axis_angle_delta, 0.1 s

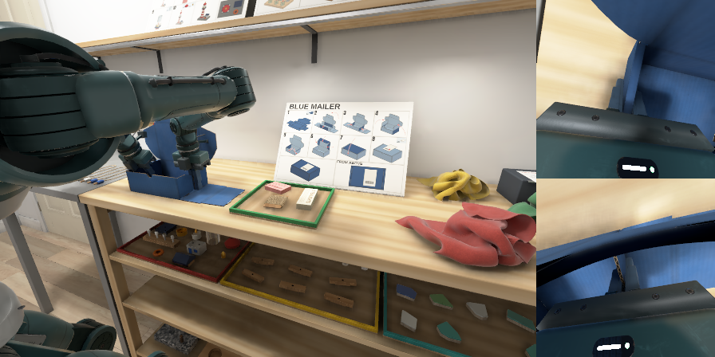R 506 -38 16, 13 0 -99, 0 -100 0, 2. L 508 171 21, 48 1 -88, 1 -100 -1, 10. Base. Camera -132 -590 321, 86 39 -34, 40 -91 -3

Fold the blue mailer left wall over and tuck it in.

right position: -0.3 0.1 -1.4; rotation: -0.30 -0.29 0.91 0.9; gripper: 0.0
left position: -0.1 0.1 -1.6; rotation: -0.14 -0.63 -0.77 0.6; gripper: 0.8
base: 0.0 0.0 0.0
